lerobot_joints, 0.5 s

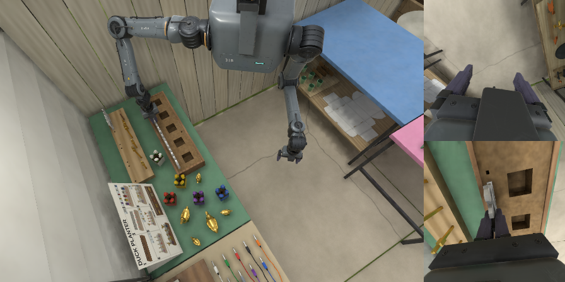R joints 76 96 -128 111 -39 -15 57, 200 -517 909, 0 0 -100, -64 77 0, 11. L joints -21 -4 13 108 -9 -86 -5, 300 299 838, 0 0 -100, 0 -100 0, 94. Torso joints 585. Base. Camera 891 49 2117, -44 -14 -89, -19 98 -6
{"right_j1.pos": 76.1, "right_j2.pos": 95.9, "right_j3.pos": -128.0, "right_j4.pos": 110.8, "right_j5.pos": -39.5, "right_j6.pos": -14.7, "right_j7.pos": 57.2, "right_grip.pos": 12, "left_j1.pos": -20.7, "left_j2.pos": -4.4, "left_j3.pos": 12.8, "left_j4.pos": 107.7, "left_j5.pos": -8.7, "left_j6.pos": -86.4, "left_j7.pos": -4.8, "left_grip.pos": 100, "t1.pos": 584.8, "forward.pos": 0.0, "left.pos": 0.0, "turn_left.pos": 0.0}

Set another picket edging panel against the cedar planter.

{"right_j1.pos": 76.1, "right_j2.pos": 96.0, "right_j3.pos": -127.9, "right_j4.pos": 110.8, "right_j5.pos": -39.5, "right_j6.pos": -14.7, "right_j7.pos": 57.3, "right_grip.pos": 34, "left_j1.pos": -20.7, "left_j2.pos": -4.4, "left_j3.pos": 12.8, "left_j4.pos": 107.7, "left_j5.pos": -8.7, "left_j6.pos": -86.4, "left_j7.pos": -4.8, "left_grip.pos": 100, "t1.pos": 584.7, "forward.pos": 0.1, "left.pos": 0.2, "turn_left.pos": 0.0}
